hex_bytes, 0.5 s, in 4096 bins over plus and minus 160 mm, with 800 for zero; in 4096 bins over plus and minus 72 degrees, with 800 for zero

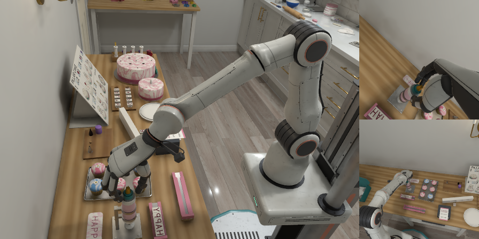R -102 735 574, -1 100 0, -92 -1 -38, 42, tips 21 35 176, 34 98 178, 9 98 178, -14 57 94, -30 55 85. Base. Camera 1734, 5 60 80, 100 -8 0

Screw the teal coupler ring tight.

7F88047FC8008055BEB1A800800800800800800800800800800800800800800800800800800
